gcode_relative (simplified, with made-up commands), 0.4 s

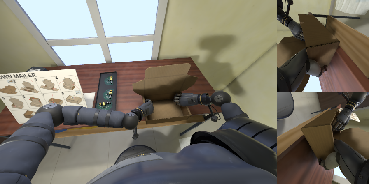R 358 -374 856, 60 -13 -79, 12 99 -7, 14, tips 15 32 123, 21 61 125, 4 61 125, -12 61 122, -27 63 110. L 389 -139 846, 74 -6 -67, 12 99 6, 7, tips 16 -37 123, 21 -59 124, 4 -59 123, -12 -61 121, -27 -61 109. Base. Head -16 54. Camera 117 -20 1408, 57 -16 -81, -28 -96 0

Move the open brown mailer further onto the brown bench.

T1 G91 G1 X3.0 Y-3.2 Z-1.5 A-0.5 B-8.9 C0.7 S0.0
T1 M100 (thumb) 0.9 5.8 -0.9
T1 M100 (index) 0.1 -4.2 -1.3
T1 M100 (middle) 0.0 -2.3 -1.1
T1 M100 (ring) 0.0 -2.6 0.0
T1 M100 (little) -0.6 -2.7 0.0
T2 G91 G1 X0.1 Y-0.3 Z-0.1 A-0.2 B0.0 C0.1 S0.0
T2 M100 (thumb) -0.3 -1.7 -0.2
M100 (base) -0.1 0.0 0.0
